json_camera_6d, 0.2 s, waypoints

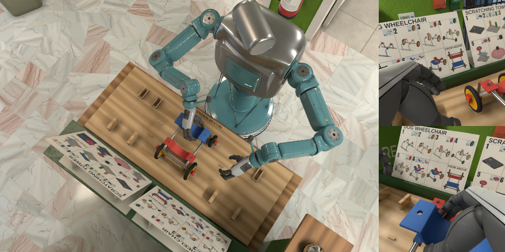R 38 30 1677, 45 56 69, -59 77 -25, 54, tips 14 11 124, 21 79 125, 4 80 125. L 161 167 1600, -46 -5 88, 58 -77 26, 57, tips 15 -11 124, 21 -83 125, 4 -83 125. Base. Camera 1808, 1 -32 -95
{"right": {"position": [0.038, 0.030, 1.677], "rotation": [0.677, 0.296, -0.674, -0.586, 0.770, -0.251], "gripper": 0.054, "thumb": [0.014, 0.011, 0.124], "index": [0.021, 0.079, 0.125], "middle": [0.004, 0.080, 0.125]}, "left": {"position": [0.161, 0.167, 1.600], "rotation": [-0.666, -0.640, -0.383, 0.585, -0.767, 0.265], "gripper": 0.057, "thumb": [0.015, -0.011, 0.124], "index": [0.021, -0.083, 0.125], "middle": [0.004, -0.083, 0.125]}, "base": [0.000, 0.000, 0.000]}

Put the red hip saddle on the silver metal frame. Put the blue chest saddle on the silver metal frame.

{"right": {"position": [0.038, 0.033, 1.686], "rotation": [0.672, 0.301, -0.676, -0.593, 0.765, -0.249], "gripper": 0.039, "thumb": [0.016, 0.038, 0.119], "index": [0.021, 0.063, 0.122], "middle": [0.004, 0.069, 0.122]}, "left": {"position": [0.161, 0.167, 1.600], "rotation": [-0.666, -0.640, -0.383, 0.584, -0.767, 0.265], "gripper": 0.057, "thumb": [0.015, -0.010, 0.124], "index": [0.021, -0.083, 0.125], "middle": [0.004, -0.083, 0.125]}, "base": [0.000, 0.000, 0.000]}
